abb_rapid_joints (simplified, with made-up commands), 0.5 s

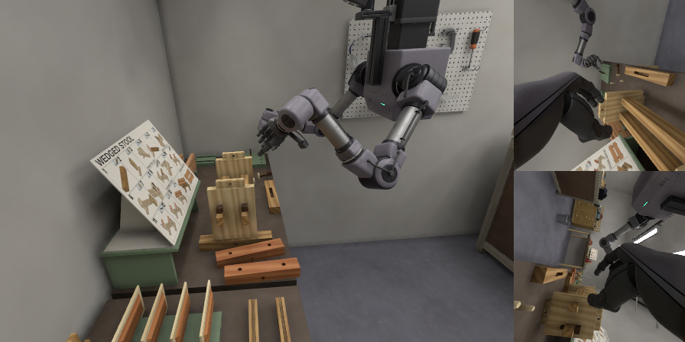R joints 27 21 83 105 -102 -137, 530 -163 971, 45 81 -37, -80 55 24, 22, tips 15 21 124, 23 73 126, 5 43 74, -11 40 66, -27 38 60. L joints 35 29 109 80 -97 -90, 574 246 1106, 67 -26 -70, 36 93 0, 46, tips 15 -16 124, 23 -77 125, 5 -77 125, -14 -78 122, -35 -78 109. Torso joints 624. Base. Camera 619 1123 1416, -2 -91 -40, -100 4 -5
T_ROB_R: MoveAbsJ [26.6,20.7,82.7,104.7,-102.0,-136.8], v10, fine, tool0;
T_ROB_R: g_MoveTo 22.4;
T_ROB_R: Set_thumb [15.0,20.6,124.1];
T_ROB_R: Set_index [22.8,72.7,125.7];
T_ROB_R: Set_middle [5.0,43.3,73.9];
T_ROB_R: Set_ring [-11.3,40.4,65.9];
T_ROB_R: Set_little [-27.1,37.8,59.7];
T_ROB_L: MoveAbsJ [34.7,28.5,109.3,80.4,-96.8,-89.7], v10, fine, tool0;
T_ROB_L: g_MoveTo 46.3;
T_ROB_L: Set_thumb [14.8,-16.0,124.3];
T_ROB_L: Set_index [23.2,-77.2,125.5];
T_ROB_L: Set_middle [5.0,-77.4,125.2];
T_ROB_L: Set_ring [-13.5,-77.8,121.6];
T_ROB_L: Set_little [-34.5,-77.8,109.2];
Set_torso [624.2];
Set_base [0.0,0.0,0.0];

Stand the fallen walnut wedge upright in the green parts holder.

T_ROB_R: MoveAbsJ [20.5,23.4,87.4,103.2,-92.8,-134.4], v80, fine, tool0;
T_ROB_R: g_MoveTo 22.6;
T_ROB_R: Set_thumb [15.0,20.3,124.1];
T_ROB_R: Set_index [22.4,72.8,125.7];
T_ROB_R: Set_middle [5.0,44.0,73.4];
T_ROB_R: Set_ring [-11.4,40.4,66.0];
T_ROB_R: Set_little [-27.3,37.8,59.8];
T_ROB_L: g_MoveTo 46.2;
T_ROB_L: Set_thumb [14.9,-15.9,124.3];
T_ROB_L: Set_index [23.3,-77.0,125.5];
T_ROB_L: Set_middle [5.0,-77.7,124.9];
T_ROB_L: Set_ring [-13.3,-77.8,121.7];
T_ROB_L: Set_little [-34.2,-77.3,109.6];
Set_base [-0.1,0.2,0.0];
